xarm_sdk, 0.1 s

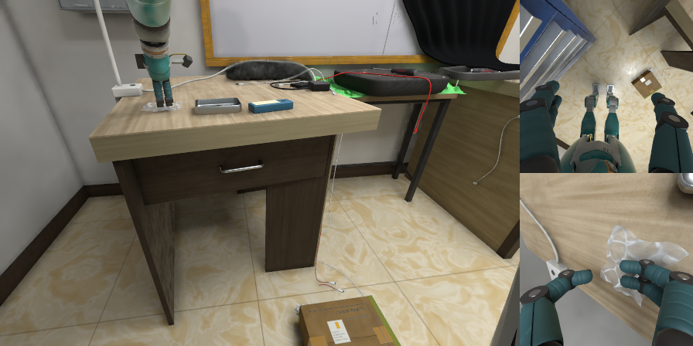R 794 -464 31, 53 -27 -80, -71 37 -60, 34, tips 0 -26 129, 12 25 130, -12 25 130. L 480 -22 249, 0 0 -100, 0 -100 0, 126, tips 0 75 145, 12 -74 147, -12 -74 147. Camera 149 -72 177, 52 -69 -50, -80 -60 0
right.set_servo_cartesian([793.8, -464.4, 30.8, -143.3, 0.3, -117.4])
right.set_gripper_position(230)
right.move_thumb(0.0, -26.2, 128.9)
right.move_index(11.5, 24.6, 130.4)
right.move_middle(-11.5, 25.4, 130.1)
left.set_servo_cartesian([480.3, -21.9, 249.3, 180.0, 0.0, 0.1])
left.set_gripper_position(850)
left.move_thumb(0.0, 75.1, 145.4)
left.move_index(11.5, -74.1, 146.5)
left.move_middle(-11.5, -74.1, 146.5)

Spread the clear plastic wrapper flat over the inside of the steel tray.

right.set_servo_cartesian([793.8, -464.4, 20.8, -143.2, 0.4, -117.3])
right.set_gripper_position(210)
right.move_thumb(0.0, -24.2, 128.9)
right.move_index(11.5, 23.4, 130.5)
right.move_middle(-11.5, 23.4, 130.1)
left.set_servo_cartesian([480.2, -22.1, 249.4, 180.0, 0.0, 0.0])
